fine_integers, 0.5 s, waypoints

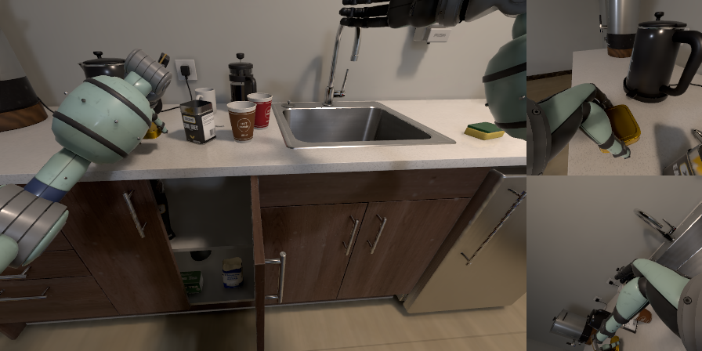R 620 -201 1251, 23 97 4, 97 -23 -11, 96, tips 15 -12 123, 21 106 124, 4 106 125, -13 107 122. L 732 273 976, 53 -4 -85, -7 -100 0, 54, tips 15 1 125, 15 -92 127, 6 -43 71, -10 -41 63. Camera 136 -6 1194, 84 -6 -54, -7 -100 0
61970,-20103,125073,-13860,-9773,-13188,9600,1492,-1201,12307,2112,10563,12425,394,10632,12533,-1256,10667,12163,73193,27281,97627,29968,-1014,8575,5416,1464,128,12528,1500,-9226,12689,602,-4348,7090,-1013,-4067,6285

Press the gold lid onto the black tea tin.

61956,-20101,125079,-13849,-9779,-13199,9600,1492,-1200,12307,2113,10562,12425,393,10631,12533,-1256,10666,12164,74479,25639,105653,29461,-3019,8482,3828,1504,-1410,12630,1560,-7750,12795,601,-4348,6909,-1012,-4099,6181
